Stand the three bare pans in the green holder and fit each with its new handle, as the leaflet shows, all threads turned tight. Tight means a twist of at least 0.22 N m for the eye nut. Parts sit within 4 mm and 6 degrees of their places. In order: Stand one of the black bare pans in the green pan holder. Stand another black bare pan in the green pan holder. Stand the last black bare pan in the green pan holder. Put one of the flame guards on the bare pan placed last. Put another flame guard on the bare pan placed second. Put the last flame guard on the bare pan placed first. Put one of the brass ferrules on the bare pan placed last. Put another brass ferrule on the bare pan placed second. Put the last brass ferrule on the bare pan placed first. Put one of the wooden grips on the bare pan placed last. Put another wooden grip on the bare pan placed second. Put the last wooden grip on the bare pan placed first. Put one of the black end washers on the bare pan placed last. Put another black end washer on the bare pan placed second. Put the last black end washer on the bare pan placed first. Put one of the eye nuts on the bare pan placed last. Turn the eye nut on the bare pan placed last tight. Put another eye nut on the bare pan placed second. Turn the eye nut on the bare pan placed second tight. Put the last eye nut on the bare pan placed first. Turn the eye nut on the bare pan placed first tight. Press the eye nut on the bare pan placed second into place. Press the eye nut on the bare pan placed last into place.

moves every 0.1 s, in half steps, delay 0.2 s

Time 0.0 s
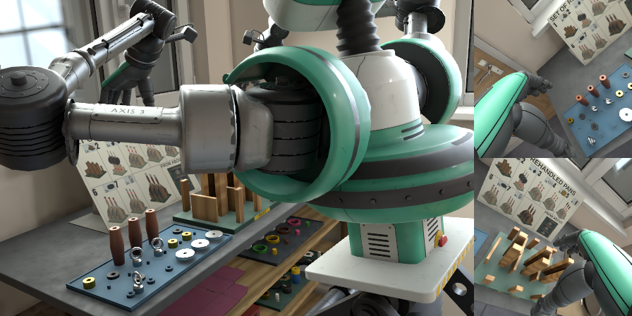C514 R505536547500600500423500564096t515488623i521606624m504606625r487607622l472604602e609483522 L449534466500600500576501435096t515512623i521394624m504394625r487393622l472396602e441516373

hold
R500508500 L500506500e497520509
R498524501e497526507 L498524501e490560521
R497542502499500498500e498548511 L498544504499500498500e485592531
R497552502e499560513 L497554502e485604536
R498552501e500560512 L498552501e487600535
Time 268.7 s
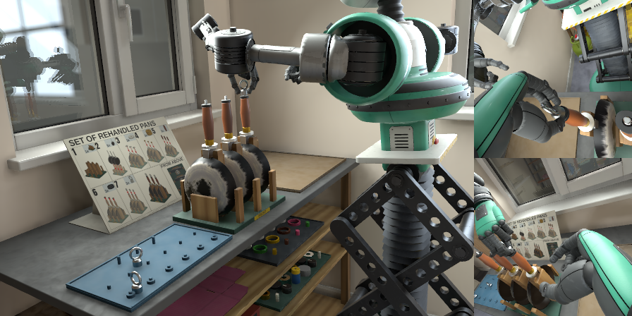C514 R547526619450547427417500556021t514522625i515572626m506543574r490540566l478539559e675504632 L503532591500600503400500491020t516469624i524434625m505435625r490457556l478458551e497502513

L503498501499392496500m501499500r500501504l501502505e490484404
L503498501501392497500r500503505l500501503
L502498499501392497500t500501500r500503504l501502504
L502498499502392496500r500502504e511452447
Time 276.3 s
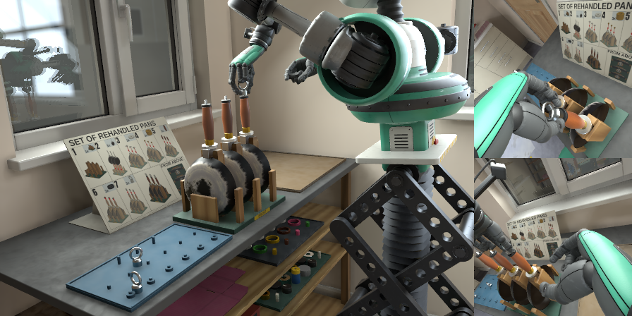C514 R547526619450548427417500556021t514522625i515572626m506543574r490540566l478539559e675504632 L503532590500600503585498553017t515469624i524438625m507436625r490460565l479460559e512473519

Li500505500
Li500503500
Lt500493498i499501499m500503499r500500499
Lt501489497i499503498m500505498r500500497l500500497
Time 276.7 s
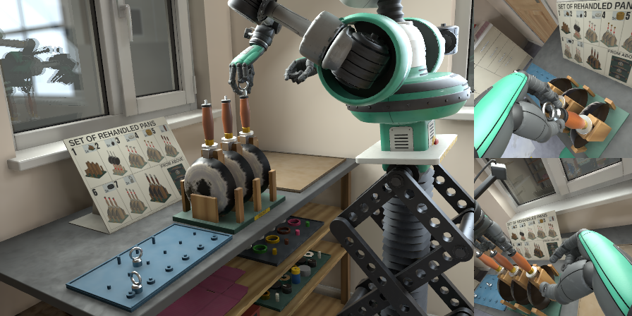C514 R547526619450548427417500556021t514522625i515572626m506543574r490540566l478539559e675504632 L503532590500600503585498553018t515471625i524441626m507435625r490460566l479460560e512473519

hold
Lt501491497i499505498m499505498r500500497
Lt501489497i499506498r500500497l501500498
Lt501488496m499506497r500500497l501499498
Lm500506498r500500497l501499498
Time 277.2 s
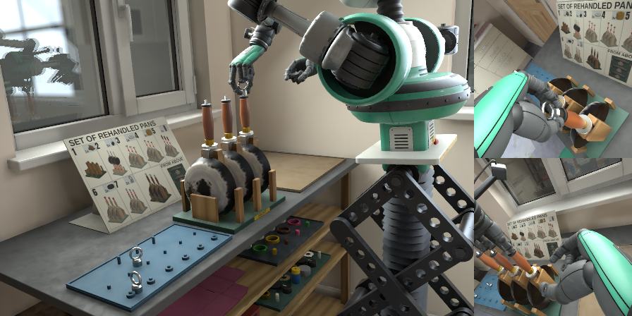C514 R547526619450548427417500556021t514522625i515572626m506543574r490540566l478539559e675504632 L503532590501600502585498553014t515468624i524441625m506437625r490460563l479460557e512473519

Lr500500497l500500498
Ll500500498
L499496498
Lr500499498l500499498
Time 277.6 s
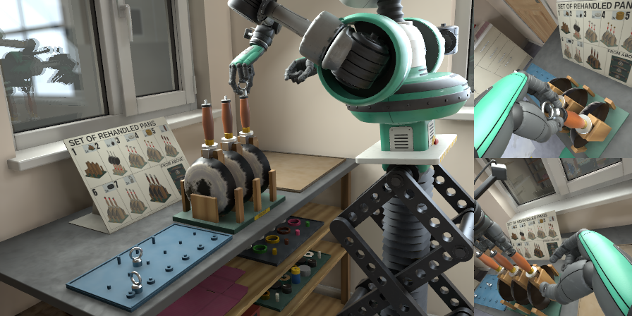C514 R547526619450548427417500556021t514522625i515572626m506543574r490540566l478539559e675504632 L503532590501600502585498552013t515467624i524441625m506437625r490460559l479460554e512473519

hold
hold
L500496500501542502500t501489497r499499499l500499499e492486469
L500496500501584502500
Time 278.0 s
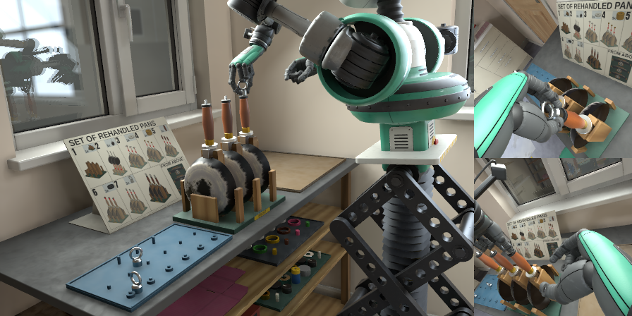C514 R547526619450548427417500556021t514522625i515572626m506543574r490540566l478539559e675504632 L503532590501600502585498553013t515467624i524441625m506437625r491459557l479459552e512473519

L501498497501604502500t500488496i499506498m500507497r499498499
L501498497501606502500t500486496i499507498m500507497e464506409
L501498497501606502500t499484495m500508497
L499498498503606501500t498483494r500499500e467528405
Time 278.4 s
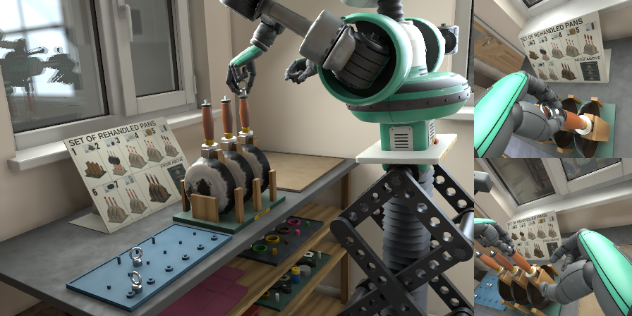C514 R547526619450547427417499556021t514522625i515572626m506543574r490540566l478539559e675504632 L503532591501600502600499498011t517466624i524443624m506438624r490458556l478458551e507471509

L499498498503606501500m500508496
L499498498504606502500t497484494m500509496
L499498498504604502500e476550434
L499498498503602501500
